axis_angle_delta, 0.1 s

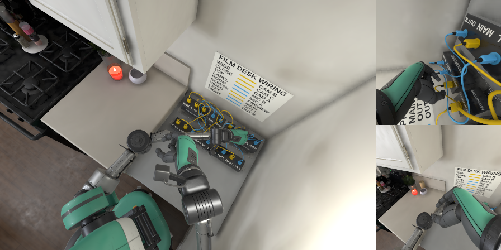R 401 204 507, -38 55 -74, 82 57 0, 10, tips 15 29 124, 15 65 126, 6 43 74, -10 40 66, -22 39 59. L 818 158 110, 66 34 -67, -50 87 -5, 15, tips 15 -25 124, 15 -68 126, 6 -43 74, -10 -40 66, -22 -39 59. Base. Camera 353 72 1028, 25 26 -93, 85 -52 8

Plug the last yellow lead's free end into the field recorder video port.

right position: 0.0 0.0 0.0; thumb: 0.0 0.0 0.0; index: 0.0 0.0 0.0; middle: 0.0 0.0 0.0; ring: 0.0 0.0 0.0; little: 0.1 0.0 -0.1
left position: -1.3 -0.5 1.6; rotation: 0.23 0.69 -0.69 4.9; thumb: 0.0 0.0 0.0; index: 0.0 0.0 0.0; middle: 0.0 0.0 -0.1; ring: 0.0 0.0 0.0; little: 0.0 0.0 0.0
base: 0.0 0.0 0.0
